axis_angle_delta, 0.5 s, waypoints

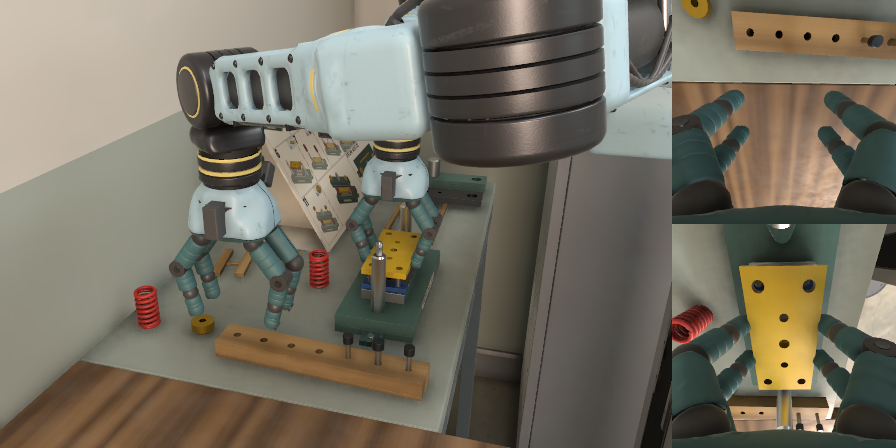R 327 80 892, 0 -1 -100, -100 0 0, 51, tips 19 -34 130, 19 34 131, -19 34 131, -19 -33 131. L 434 330 934, 0 0 -100, -100 -1 0, 67, tips 19 42 131, 19 -42 132, -19 -42 131, -19 42 131. Base. Camera 166 850 1273, 28 -87 -40, -95 -30 -1

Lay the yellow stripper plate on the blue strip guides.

right position: 0.1 0.0 -0.9; rotation: 0.96 0.29 0.00 0.5; gripper: 3.6; thumb: 0.0 2.5 -0.7; index: 0.0 -3.9 -1.5; middle: 0.0 -3.9 -1.5; ring: 0.0 3.9 -1.5
left position: 0.0 0.0 0.0; gripper: 6.8; thumb: 0.0 0.1 -0.1; index: 0.0 -0.1 0.0; middle: 0.0 0.0 0.0
base: 0.0 0.0 0.0
